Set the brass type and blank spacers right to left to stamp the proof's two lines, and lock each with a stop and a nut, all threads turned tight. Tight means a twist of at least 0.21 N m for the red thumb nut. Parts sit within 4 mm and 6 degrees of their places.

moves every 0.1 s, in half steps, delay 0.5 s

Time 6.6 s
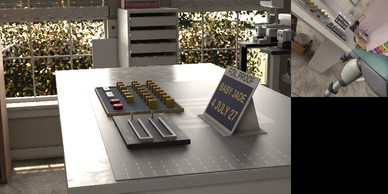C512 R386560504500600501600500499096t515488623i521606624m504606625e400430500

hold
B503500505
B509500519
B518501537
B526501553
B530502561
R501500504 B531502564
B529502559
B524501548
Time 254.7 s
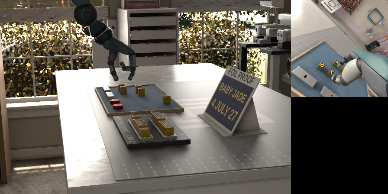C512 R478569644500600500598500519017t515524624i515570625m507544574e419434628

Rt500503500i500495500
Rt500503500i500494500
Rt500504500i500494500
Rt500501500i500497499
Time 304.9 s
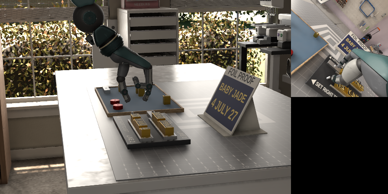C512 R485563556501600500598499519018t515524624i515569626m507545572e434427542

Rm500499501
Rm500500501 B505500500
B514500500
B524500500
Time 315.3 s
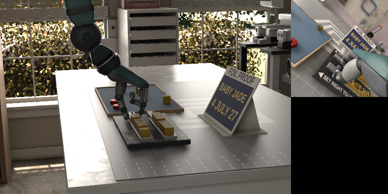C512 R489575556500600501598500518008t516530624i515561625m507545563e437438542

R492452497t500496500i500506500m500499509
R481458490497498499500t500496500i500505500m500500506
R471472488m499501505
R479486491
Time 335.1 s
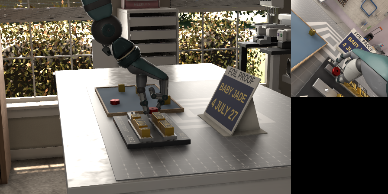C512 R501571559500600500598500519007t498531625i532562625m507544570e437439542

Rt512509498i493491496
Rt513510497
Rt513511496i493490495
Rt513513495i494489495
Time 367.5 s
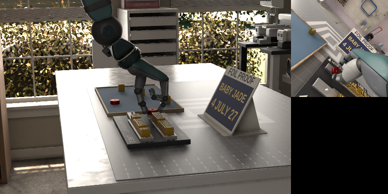C512 R501572559500600500598500519016t516525624i515568625m507544570e437439542

Rt497510500i503491499
Rt506513499i495488497
Rt511514498i492486496
Rt512508499i494490497
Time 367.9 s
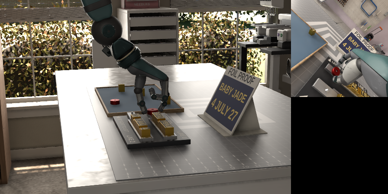C512 R501572559500600500598500519014t504526625i527567625m507544570e437439542

Rt512507499i494491497
Rt513508498i494491496
Rt512509498i493491496
Rt513510497i493490496
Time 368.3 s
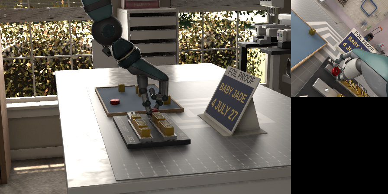C512 R501572559500600500598500519001t500536624i530559624m507544570e437439542

Rt513511496i493489495
Rt513513496i494489496
Rt511514495i495488495
Rt510515495i498487496
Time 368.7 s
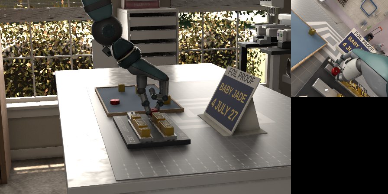C512 R501572559500600500598500519006t504532625i526561625m507544570e437439542

Rt504499499i498502500
Rt502496500i499505500
Rt501496500i499505500
Rt496497500i503503500
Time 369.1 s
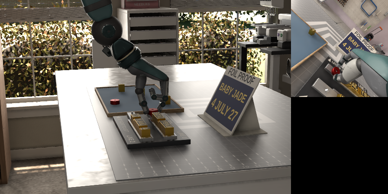C512 R501572559500600500598500519011t513528625i517564625m507544570e437439542

Rt489500500i510500500
Rt483505500i515495500
Rt484508500i514492500
Rt493510500i507491500
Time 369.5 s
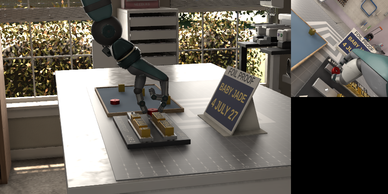C512 R501572559500600500598500519016t517525624i515569625m507544570e437439542

Rt503512499i498489498
Rt511514498i493487496
Rt513509499i493489496
R500500500i494491497
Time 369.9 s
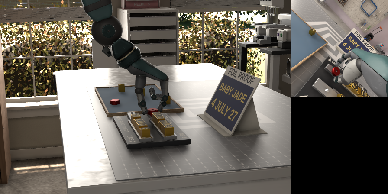C512 R501572559500600500598500519012t500527625i530565625m507544570e437439542

Rt512507499i494491496
Rt512509498i493491496
Rt513509497i493490496
Rt513511496i493490495
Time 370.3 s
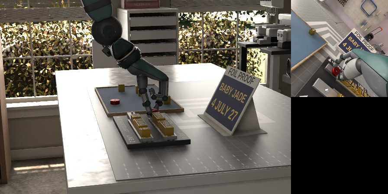C512 R501572559500600500598500519001t501535624i530559625m507544570e437439542

Rt513512496i494489496
Rt512514496i494488496
hold
Rt505500500i497501500
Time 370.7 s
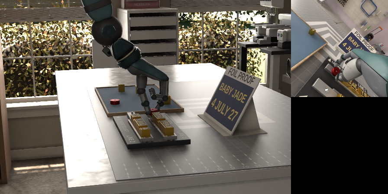C512 R501572559500600500598500519008t506531625i524562625m507544570e437439542

Rt503497499i499503500
Rt502495499i499505500
Rt499497499i501504499
Rt492499500i507502500
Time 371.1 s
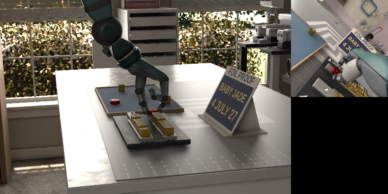C512 R501572559500600500598500519011t515528625i516565625m507544570e437439542

Rt485504500i513497500
Rt483508500i515493500
Rt489509500i510491500
Rt499510500i502490499
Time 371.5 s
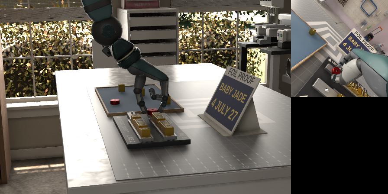C512 R501572559500600500598500519018t516524624i515569625m507544570e437439542

Rt508513499i494487497
Rt511514499i492486496
Rt512508500i494490497
Rt512507499i494491496
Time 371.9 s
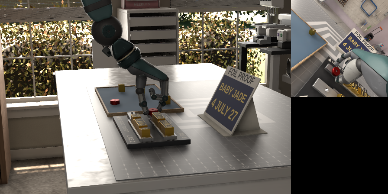C512 R501572559500600500598500519009t498530624i531564625m507544570e437439542

Rt513508498i494491496
Rt513509497i493491495
Rt513510496i493490495
Rt513511496i493489495
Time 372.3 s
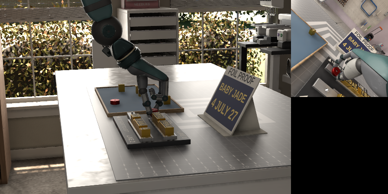C512 R501572559500600500598500519002t501535625i529559625m507544570e437439542

Rt513513496i494488496
Ri495487496
Rt509515495
Rt504499499i498502500
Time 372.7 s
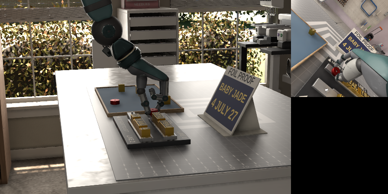C512 R501572559500600500598500519007t506531625i524563625m507544570e437439542

Rt502496499i499505500
Rt500496500
Rt495497500i505503500
Rt487501500i511499500
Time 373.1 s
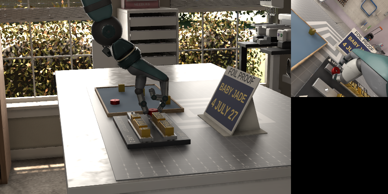C512 R501572559500600500598500519011t515528625i515565625m507544570e437439542

Rt483506500i515494500
Rt486508500i513492500
Rt495510500i505491499
Rt505512500i497489498
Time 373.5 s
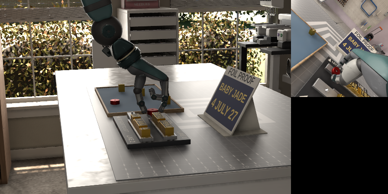C512 R501572559500600500598500519018t513524624i518570625m507544570e437439542

Rt511514498i492486496
Rt512508499i493490497
Rt512507499
Rt512508499i494491496
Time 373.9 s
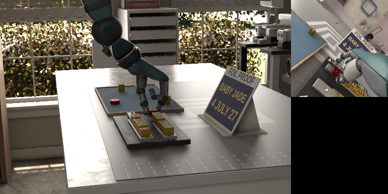C512 R501572559500600500598500519004t498533624i531560625m507544570e437439542

Rt512509498i494491496
Rt513510497i494490495
Rt513511496i494490495
Rt513512496i494489496
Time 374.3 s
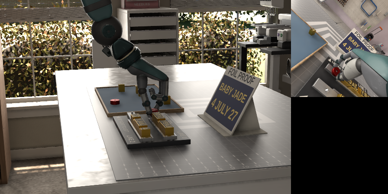C512 R501572559500600500598500519003t502534625i528560625m507544570e437439542

Ri494488496
Rt510515495
Rt504500499i497501500
Rt503497499i499504500
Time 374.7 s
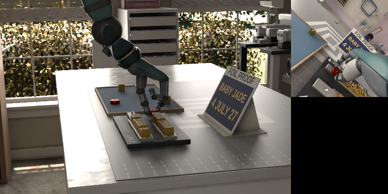C512 R501572559500600500598500519008t507530625i523563625m507544570e437439542

Rt502496500i499505500
Rt498497500i502504500
Rt490499500i509501500
Rt484504500i515496500
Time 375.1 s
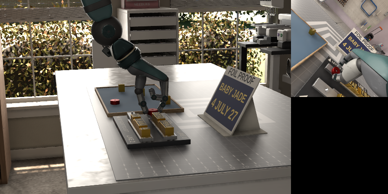C512 R501572559500600500598500519012t515528625i515565625m507544570e437440542

Rt484508500i515492500
Rt491509500i508491500
Rt501511499i499490498
Rt509514499i493487497
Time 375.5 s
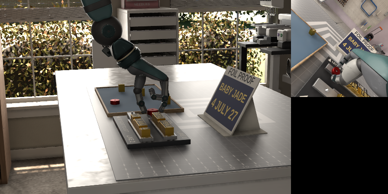C512 R501572559500600500598500519018t513524624i518570625m507544570e437439542

Rt511513498i492487496
Rt512508500i494490497
Rt512507499i494491496
Rt513508499i494491496
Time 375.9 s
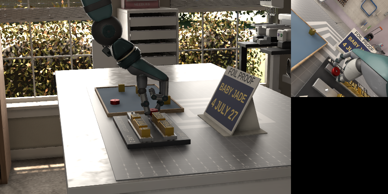C512 R501572559500600500598500519004t499533624i531560625m507544570e437439542

Rt513509497i493490495
Rt513510496i493490495
Rt514511496i494489496
Rt513513496i495488496
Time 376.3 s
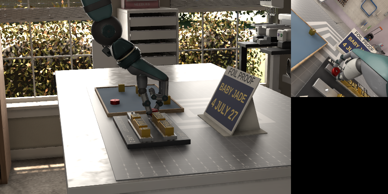C512 R501572559500600500598500519003t502534625i528560625m507544570e437439542

Rt512514496i496487496
hold
Rt505498500i497503500
Rt505495500i499506500
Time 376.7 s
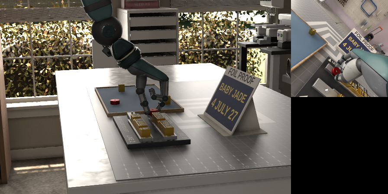C512 R501572559500600500598500519010t509529624i520564625m507544570e437439542

R499500498t503496500
Rt495498500i506502500
Rt487502500i513498500
Rt483507500i515493500
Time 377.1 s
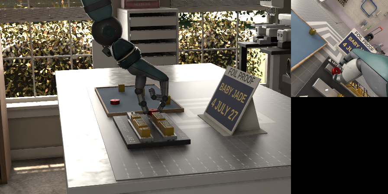C512 R501572559500600500598500519012t512528625i515565625m507544570e437439542

Rt487509499i511492499
Rt497510499i503491499
Rt507513499i496488498
Rt511514498i492486496
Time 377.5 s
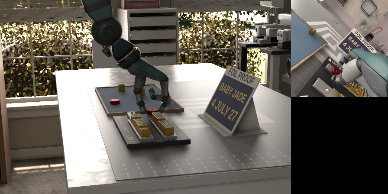C512 R501572559500600500598500519018t510524625i521569625m507544570e437440542

Rt512508500i494490497
Rt512508499i494491496
Ri494491496
Rt513508498i493491496
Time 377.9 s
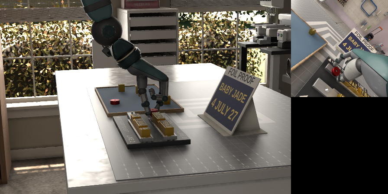C512 R501572559500600500598500519002t500535624i531559625m507544570e437440542

Rt514509497i493490496
Rt515510497i493490496
Rt515511496i493489495
Rt515512496
Rt515513496i497488496
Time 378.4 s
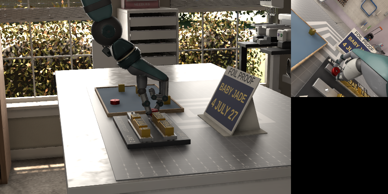C512 R501572559500600500598500519004t502534624i526561625m507544570e437440542

Rt510512497i499489497
Rt509504499i499496499
Rt508496500i499504500
Rt508494501i499506500
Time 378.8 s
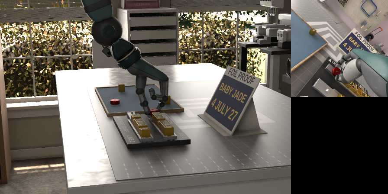C512 R501572559500600500598500519009t506530624i519564625m507544570e437440543

Rt505496501
Rt500498500
hold
Ri501500500
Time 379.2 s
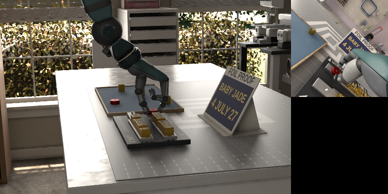C512 R501572559500600500598500519011t510528624i516565625m507544570e437440542

Ri500499500m500500501
Ri500500501m500500502
Rm500500504
Rt500498500i500501500
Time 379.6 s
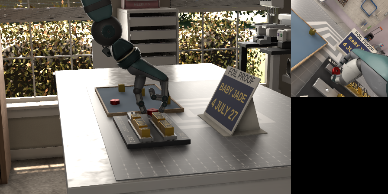C512 R501572559500600500598500519018t516524624i515570625m507544570e437440542

hold
hold
R500498500i500501500
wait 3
Rt500504500i500495500
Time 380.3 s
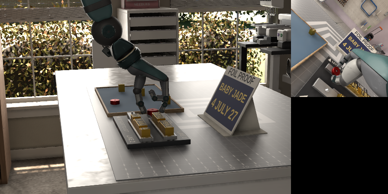C512 R501572559500600500598500519020t515522624i515571625m507544574e437440542

hold
Ri500495500
Rt500503501i500495500
Ri500495500
Rt500504500i500499500
Rt500504499i501495499
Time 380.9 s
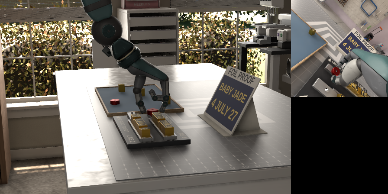C512 R501572559500600500598500519017t516525624i515569625m507544574e437439542

Rt500509497i501490497m500500497
Rt501512496i502486495
Rm500500497
Rt501513497i502486496m500500497
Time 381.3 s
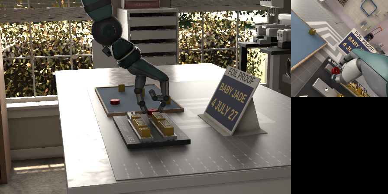C512 R501572559500600500598500519012t516527624i515565626m507544573e437439542

Rm500500497
Rm500500497
hold
Rm500500497
hold
Rm500500497
hold
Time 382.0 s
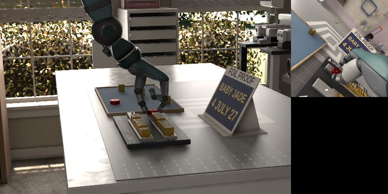C512 R501572559500600500598500519012t516528624i515564625m507544569e437439542

Rm500501498
hold
hold
Rt500507498i501493498m500499502
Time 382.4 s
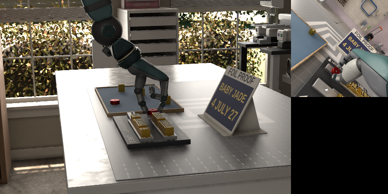C512 R501572559500600500598500519012t516528624i515564625m507545564e437439542

Rt500496500i500504500m500499503
Rt498495500i501505500m500499503
Rt493497500i507503500m500500503
Rt487502500i512498500
Rt485506500i514494500m500500502
Rt490508500i510492500
Rt498510500i502491499m500500502
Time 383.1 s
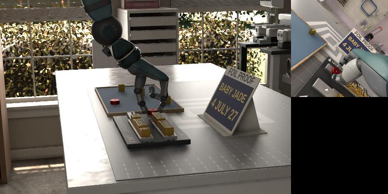C512 R501572559500600500598500519017t514524624i516568625m507544566e437439542

Rt507513499i495487497
Rt511514498i492486496
Rt512508499i494489496
Ri494490496
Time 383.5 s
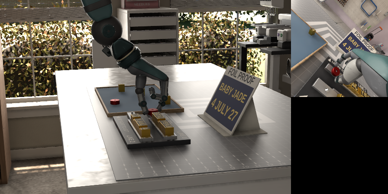C512 R501572559500600500598500519010t500528624i530563625m507544569e437439542

Rt513508499i494490496
Rt513508498i493490496m500500501
Rt515509497i493489495
Ri493489495
R497500499t516510497i494488495
